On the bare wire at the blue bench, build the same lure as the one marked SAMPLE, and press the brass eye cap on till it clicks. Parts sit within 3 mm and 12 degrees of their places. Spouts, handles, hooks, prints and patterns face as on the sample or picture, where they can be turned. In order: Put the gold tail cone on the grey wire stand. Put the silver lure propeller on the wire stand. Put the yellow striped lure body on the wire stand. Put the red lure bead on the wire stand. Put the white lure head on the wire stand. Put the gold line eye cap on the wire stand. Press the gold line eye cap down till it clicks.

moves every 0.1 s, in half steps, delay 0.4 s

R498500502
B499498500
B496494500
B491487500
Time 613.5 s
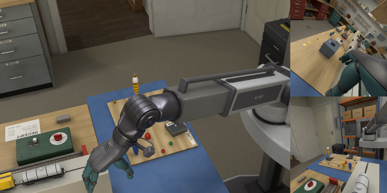C539 R462705412500600501406500465093t515490622i521603619m504605623r487605619l472601598e504663440

B486480500
B482474500
B478468500
B474463500
B470458500
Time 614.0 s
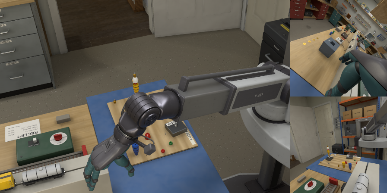C539 R463705418500600501406500465093t515490622i521603619m504605623r487605619l472601598e506663446

B467453501
B465450501
B464447500
B462446500
B461444501
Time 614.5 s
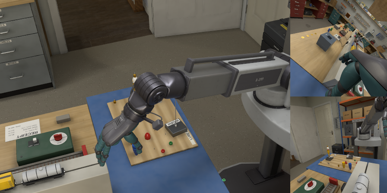C539 R469705441500600501406500465093t515490622i521603619m504605623r487605619l472601598e512663469

B461444501
B462445500
B462446500
B464448500
B466450500
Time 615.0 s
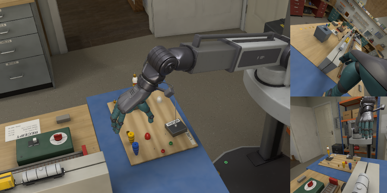C539 R478705474500600501407500464093t515490622i521603619m504605623r487605619l472601598e521663502

B468454500
B471459501
B475464501
B479469500
B482475500
